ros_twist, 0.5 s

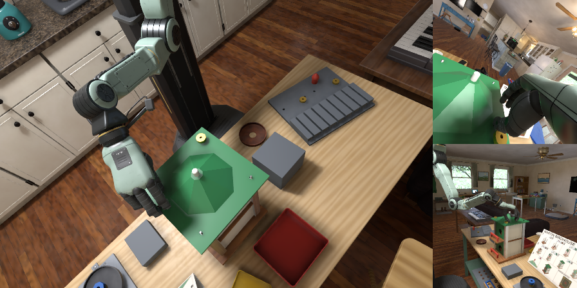R 452 -539 349, 22 -12 -97, 84 -48 25, 35, tips 24 29 149, 31 84 150, 8 84 150, -13 48 79. Base. Camera 770 -560 915, -43 31 -85, 78 59 -18

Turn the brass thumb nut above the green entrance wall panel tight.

twist: {linear: {x: -0.053, y: -0.024, z: -0.005}, angular: {x: 0.00, y: 0.00, z: 0.00}}
gripper: {position: 0.036}
thumb: {thumb_x: -0.007, thumb_y: -0.008, thumb_z: 0.000}
index: {index_x: 0.000, index_y: 0.000, index_z: 0.000}
middle: {middle_x: 0.000, middle_y: 0.000, middle_z: 0.000}
ring: {ring_x: 0.000, ring_y: 0.000, ring_z: 0.000}
cmd_vel: {linear: {x: 0.000, y: 0.000}, angular: {z: 0.000}}
